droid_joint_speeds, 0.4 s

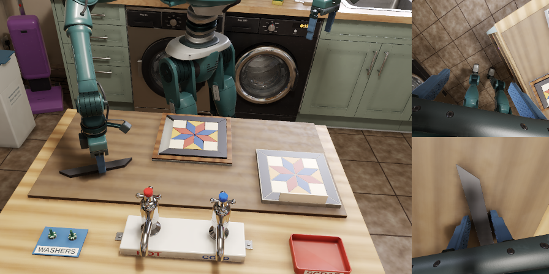R joints 51 92 -101 74 -71 43 -92, 239 -648 833, 0 0 -100, 92 -40 0, 38. L joints 98 42 -89 111 97 -94 69, 416 148 1110, 0 0 -100, 0 -100 0, 110. Torso joints 489. Base. Camera 981 -984 1546, -54 57 -61, 69 72 5

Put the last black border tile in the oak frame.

[0.00, 0.00, 0.00, 0.00, 0.01, 0.00, 0.00, 0.78, 0.00, 0.00, 0.00, 0.00, 0.00, 0.00, 0.00, 0.00, 0.000, 0.000, 0.000, 0.000]
